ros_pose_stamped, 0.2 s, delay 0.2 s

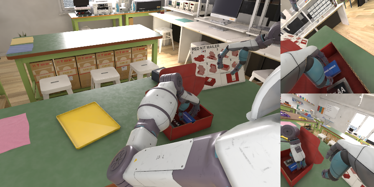R 613 -313 288, 12 22 -97, 95 25 18, 45, tips 21 25 153, 30 91 155, 5 91 155. L 640 -118 46, 6 0 -100, 8 100 0, 45, tips 22 -24 153, 30 -89 154, 5 -90 154. Base. Camera 54 486 685, 75 -41 -53, -48 -88 -1
right_pose: {position: {x: 0.6135, y: -0.3131, z: 0.2879}, orientation: {x: -0.598, y: -0.791, z: -0.126, w: 0.016}}
right_gripper: {position: 0.0451}
right_thumb: {thumb_x: 0.0210, thumb_y: 0.0252, thumb_z: 0.1533}
right_index: {index_x: 0.0301, index_y: 0.0905, index_z: 0.1546}
right_middle: {middle_x: 0.0054, middle_y: 0.0908, middle_z: 0.1548}
left_pose: {position: {x: 0.6401, y: -0.1184, z: 0.0458}, orientation: {x: 0.042, y: 0.999, z: 0.001, w: 0.029}}
left_gripper: {position: 0.0450}
left_thumb: {thumb_x: 0.0215, thumb_y: -0.0243, thumb_z: 0.1529}
left_index: {index_x: 0.0301, index_y: -0.0895, index_z: 0.1544}
left_middle: {middle_x: 0.0055, middle_y: -0.0899, middle_z: 0.1544}
base: {forward: 0.0000, left: 0.0000, turn_left: 0.000}

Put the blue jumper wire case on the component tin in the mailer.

right_pose: {position: {x: 0.6134, y: -0.3135, z: 0.2879}, orientation: {x: -0.598, y: -0.791, z: -0.126, w: 0.017}}
right_gripper: {position: 0.0453}
right_thumb: {thumb_x: 0.0212, thumb_y: 0.0249, thumb_z: 0.1533}
right_index: {index_x: 0.0301, index_y: 0.0906, index_z: 0.1546}
right_middle: {middle_x: 0.0054, middle_y: 0.0909, middle_z: 0.1547}
left_pose: {position: {x: 0.6401, y: -0.1185, z: 0.0412}, orientation: {x: 0.041, y: 0.999, z: 0.000, w: 0.031}}
left_gripper: {position: 0.0439}
left_thumb: {thumb_x: 0.0220, thumb_y: -0.0236, thumb_z: 0.1529}
base: {forward: 0.0001, left: -0.0001, turn_left: 0.000}
